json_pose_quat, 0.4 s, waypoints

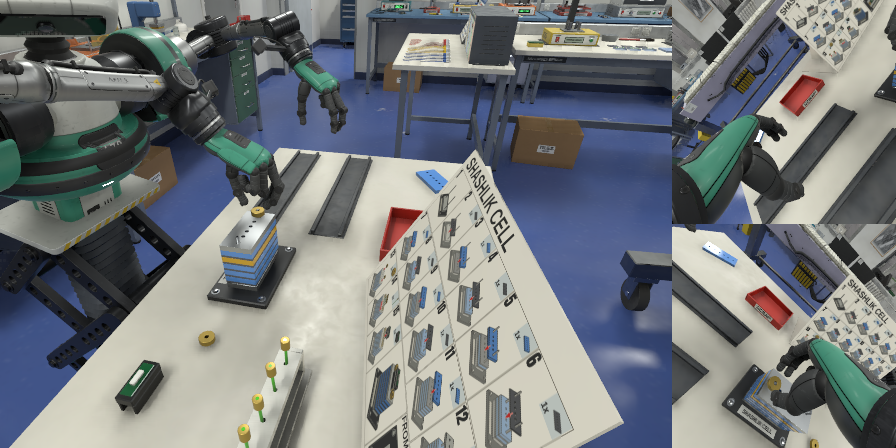R 415 23 139, -1 0 -100, 96 27 0, 29, tips 15 25 125, 24 69 125, 6 69 125, -10 40 66, -21 39 59. L 413 322 183, 1 -1 -100, -98 20 -1, 77, tips 15 -1 124, 24 -93 126, 6 -93 125, -10 -40 66, -21 -39 60. Base. Camera 776 -516 496, -30 78 -54, 93 36 0
{"right": {"position": [0.415, 0.023, 0.139], "rotation": [0.003, -0.603, -0.798, 0.000], "gripper": 0.029, "thumb": [0.015, 0.025, 0.125], "index": [0.024, 0.069, 0.125], "middle": [0.006, 0.069, 0.125], "ring": [-0.010, 0.040, 0.066], "little": [-0.021, 0.039, 0.059]}, "left": {"position": [0.413, 0.322, 0.183], "rotation": [0.000, 0.631, -0.776, 0.005], "gripper": 0.077, "thumb": [0.015, -0.001, 0.124], "index": [0.024, -0.093, 0.126], "middle": [0.006, -0.093, 0.125], "ring": [-0.010, -0.040, 0.066], "little": [-0.021, -0.039, 0.060]}, "base": [0.000, 0.000, 0.000]}

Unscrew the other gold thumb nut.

{"right": {"position": [0.416, 0.023, 0.139], "rotation": [0.000, -0.880, -0.475, 0.000], "gripper": 0.028, "index": [0.024, 0.068, 0.125], "middle": [0.006, 0.068, 0.125]}, "left": {"position": [0.413, 0.323, 0.183], "rotation": [0.000, 0.631, -0.776, 0.006], "middle": [0.006, -0.092, 0.125]}}
